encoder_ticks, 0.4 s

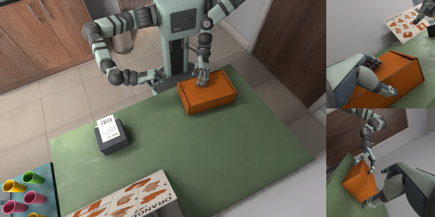R joints 127 64 46 92 -8 -59 -95, 504 -207 126, 20 61 -77, -3 78 62, 58, tips 13 -10 103, 13 86 105, 5 36 63, -8 33 56. L joints 134 11 59 125 48 41 27, 495 -41 76, 36 -44 -82, -92 -4 -39, 72, tips 13 3 105, 18 -81 106, 4 -82 105, -10 -83 102. Torso joints 518. Base. Camera 1057 -263 821, -51 4 -86, 22 97 -9
3491,2779,2566,3098,1951,1377,966,58,13,-10,103,13,86,105,5,36,63,-8,33,56,3571,2175,2722,3468,2595,2512,2351,72,13,3,105,18,-81,106,4,-82,105,-10,-83,102,518,0,0,2048

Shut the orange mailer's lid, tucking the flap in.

3493,2791,2613,3092,2044,1406,1252,34,13,9,104,13,71,105,5,36,63,-8,34,55,3646,2282,2737,3442,2549,2345,2196,64,13,-1,105,18,-77,106,4,-77,105,-11,-75,103,518,0,0,2048
